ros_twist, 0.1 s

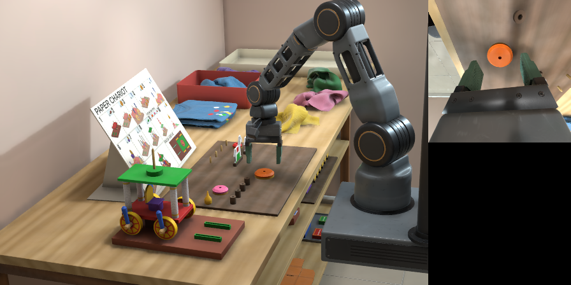R 404 -142 62, -2 13 -99, 99 15 0, 73. Base. Camera -94 1675 815, 31 -88 -35, -95 -32 -5

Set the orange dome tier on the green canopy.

twist: {linear: {x: 0.004, y: -0.002, z: -0.088}, angular: {x: 0.00, y: 0.00, z: 0.00}}
gripper: {position: 0.073}
cmd_vel: {linear: {x: 0.000, y: 0.000}, angular: {z: 0.00}}
